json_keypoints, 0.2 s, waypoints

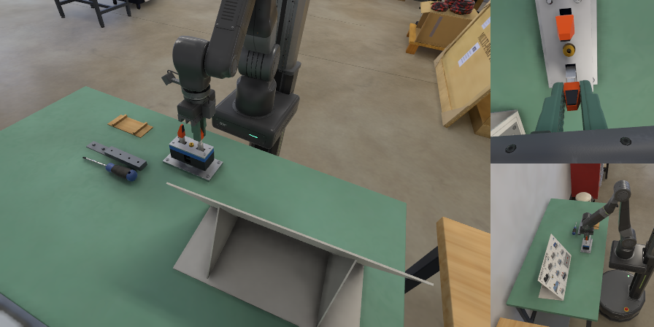R 387 -20 134, -1 0 -100, -100 -6 1, 15. Base. Camera 852 330 612, -64 -28 -71, -46 88 7
{"arm": {"points": [388.0, -20.6, 254.2, 404.5, -19.4, 134.0, 369.2, -21.3, 134.4]}, "base": [0.0, 0.0, 0.000]}

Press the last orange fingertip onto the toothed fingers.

{"arm": {"points": [388.4, -20.6, 249.8, 397.8, -19.7, 129.7, 377.5, -20.7, 129.8]}}
